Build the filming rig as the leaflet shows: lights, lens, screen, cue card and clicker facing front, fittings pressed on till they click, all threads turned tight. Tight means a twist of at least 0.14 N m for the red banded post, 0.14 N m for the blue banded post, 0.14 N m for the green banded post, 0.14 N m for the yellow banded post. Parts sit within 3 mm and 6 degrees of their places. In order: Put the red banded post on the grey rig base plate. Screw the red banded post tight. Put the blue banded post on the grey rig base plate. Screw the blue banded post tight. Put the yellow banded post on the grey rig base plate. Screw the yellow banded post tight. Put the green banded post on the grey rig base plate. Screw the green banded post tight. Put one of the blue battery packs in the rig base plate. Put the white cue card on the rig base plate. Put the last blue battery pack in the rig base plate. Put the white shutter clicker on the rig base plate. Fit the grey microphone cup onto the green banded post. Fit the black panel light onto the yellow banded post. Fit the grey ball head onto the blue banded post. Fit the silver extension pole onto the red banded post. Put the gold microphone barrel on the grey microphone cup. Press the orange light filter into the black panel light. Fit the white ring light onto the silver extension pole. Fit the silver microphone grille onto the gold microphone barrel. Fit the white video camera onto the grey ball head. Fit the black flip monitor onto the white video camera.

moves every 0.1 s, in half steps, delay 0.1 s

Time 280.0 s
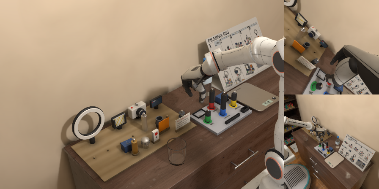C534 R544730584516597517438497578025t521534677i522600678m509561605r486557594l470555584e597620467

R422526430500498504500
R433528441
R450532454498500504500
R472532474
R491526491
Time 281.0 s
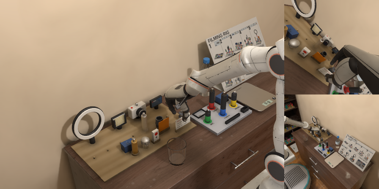C534 R526741569513598516437495578025t521534677i522600678m509561605r486557594l470555584e593621467

hold
hold
hold
hold
hold
R504500500
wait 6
R502510502500498500500t500506500i500494500
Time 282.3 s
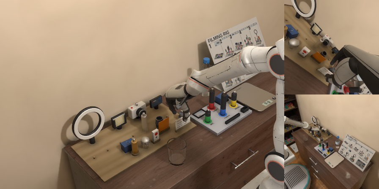C534 R526741569513598516437495578025t521534677i522600678m509561605r486557594l470555584e593621467

R502522502t500512500i500489500
R504530500t500512500i500488500
R502526500t500502499i500497499
R502514500t501508498i501491498m500501498r500501498l500500498
Rt500499500i500499500m500501501r500501500l500500501
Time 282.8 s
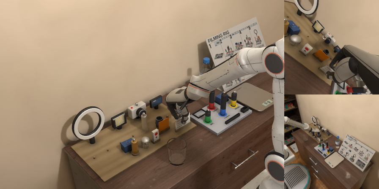C534 R526747569513598516436496577009t521544676i522589678m509562605r486557594l470555584e591621470

R502498498t501506499i501493499m500500499r500500499l500500499
Rt499498501i499502501m500500502r500500501l501500501
Rt500502501i500497501
Rt499502501m500500501
Rt500505500i501495500
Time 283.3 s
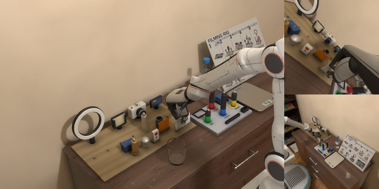C534 R526747569513598517436496577004t522548677i522585679m509562606r486557594l470555584e591621470

Rt500506500i501494500
Rt500505500i500494500
Rt500505500i500494500
Rt500505500i501495500
Rt500501499i501497499
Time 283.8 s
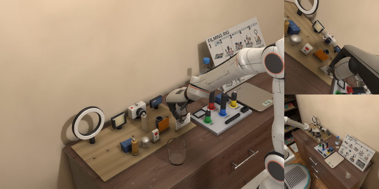C534 R526747569513598517436496577000t522555677i523577679m509562605r486557594l470555584e591621470

Rt501507497i502490496m500500498r500500498l500500499
Rt501515494i502484493m500499495r500500496l500500496
Rt502524492i503484493r500500496l501500496
Rt502523492m500500495r500500496l501501496
R502496500t502521493i503480492m500500495r500500496l501501496
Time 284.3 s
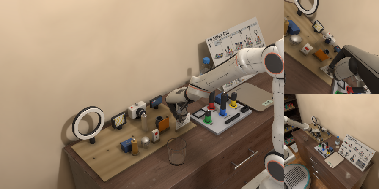C534 R526747569513598517437495577000t522557676i524575679m509561601r486557590l470556581e591621470

R500486500t502519493i503478491r500501496
R502472500m500500496r500501496l500501497
R508454499500498498500m500500496r500501496l500501497
R520438498
R542428499502500498500i500478491m500501496r500501496l500501497
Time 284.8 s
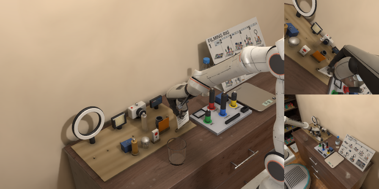C534 R527740569514598517436496577000t523558676i527575679m509561594r486558584l470557575e593621467

R566426499504502498500
R584432499504502498500
R592446501504500496500t504519494i504479492m500502498r499502498l500501499
R601470504504500496500
R607490506504500496500
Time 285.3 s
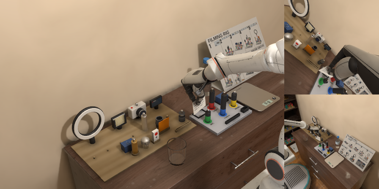C534 R547723569515597521436494577000t521558676i524575679m509564590r486560580l469559572e604619451

R607510510
R601522514502502496500
R592530517504500496500
R586536517
R576540518502500496500
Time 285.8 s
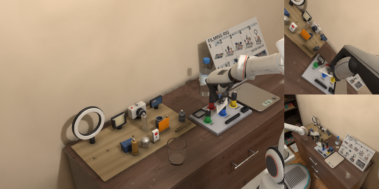C534 R573726572516596524436492576000t521558676i525576679m509564589r486560579l469559572e605620443

R559550515502500496500
R541552511
R522542504t505518493i503478491r500501500
R506526500
R500510498
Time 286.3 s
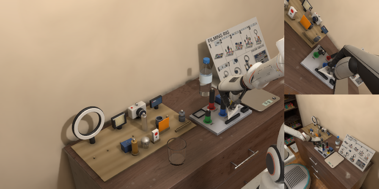C534 R585738575517596524436493576000t522558676i526576679m509564589r486561580l469559572e602619452

hold
hold
hold
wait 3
R502500498502498502500
R502500498504498502500
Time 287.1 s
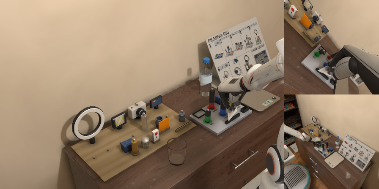C534 R584739575518595524436493576000t523558676i527575679m509564589r486561580l469559572e602619452

R500500496504498504500
R498500496504498504500t505519493i500478491
R500502496504498504500
R500500496504496504500
R500500498504496504500i503479492
